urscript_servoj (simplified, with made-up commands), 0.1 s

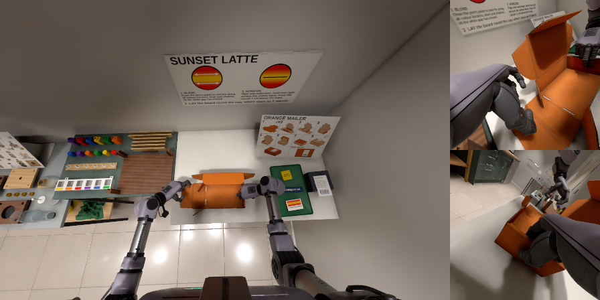R joints -5 -3 81 43 -84 -103, 289 -110 42, -3 16 -99, -9 98 17, 4, tips 16 39 122, 22 59 125, 5 58 124, -12 43 56, -28 41 51. L joints -22 15 101 64 -49 -40, 316 208 107, -2 -44 -90, -89 42 -19, 30, tips 16 -15 108, 24 -77 110, 5 -44 75, -11 -40 66, -27 -37 60. Torso joints 739. Base. Camera 216 0 976, 36 -1 -93, -2 -100 0
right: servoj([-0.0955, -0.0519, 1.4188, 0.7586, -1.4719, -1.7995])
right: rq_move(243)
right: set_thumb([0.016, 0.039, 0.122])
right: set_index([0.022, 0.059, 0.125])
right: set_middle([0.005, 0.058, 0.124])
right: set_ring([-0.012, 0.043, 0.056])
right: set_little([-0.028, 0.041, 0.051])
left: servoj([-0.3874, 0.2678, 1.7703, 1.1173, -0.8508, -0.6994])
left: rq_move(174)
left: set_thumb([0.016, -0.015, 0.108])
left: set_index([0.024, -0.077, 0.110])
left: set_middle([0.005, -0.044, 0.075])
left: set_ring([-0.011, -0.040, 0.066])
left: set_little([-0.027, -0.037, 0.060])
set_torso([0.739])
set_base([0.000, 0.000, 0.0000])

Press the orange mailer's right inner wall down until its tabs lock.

right: servoj([-0.0915, -0.0509, 1.4130, 0.7627, -1.4716, -1.7997])
right: rq_move(254)
right: set_thumb([0.017, 0.053, 0.117])
right: set_index([0.021, 0.051, 0.122])
right: set_middle([0.005, 0.053, 0.122])
left: servoj([-0.3864, 0.2678, 1.7699, 1.1154, -0.8507, -0.6988])
left: set_thumb([0.015, -0.016, 0.108])
left: set_middle([0.005, -0.044, 0.074])
left: set_ring([-0.011, -0.040, 0.067])
left: set_little([-0.027, -0.038, 0.060])
set_base([0.003, -0.049, 0.0077])
